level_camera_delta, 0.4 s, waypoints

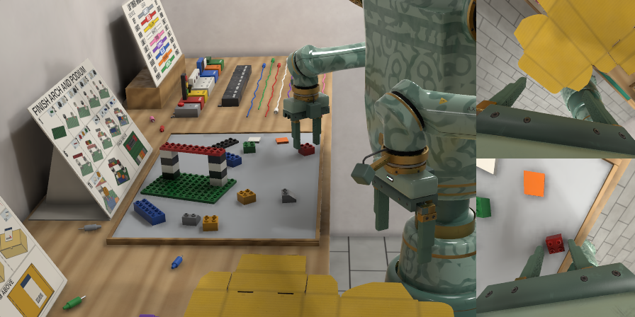R 137 694 1810, -1 100 0, 89 1 46, 48. L 224 568 1040, 0 100 0, -35 0 94, 110. Base. Camera 736, -2 37 93, 100 6 0

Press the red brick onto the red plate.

R500511500500500500500 L500500500 B500500500
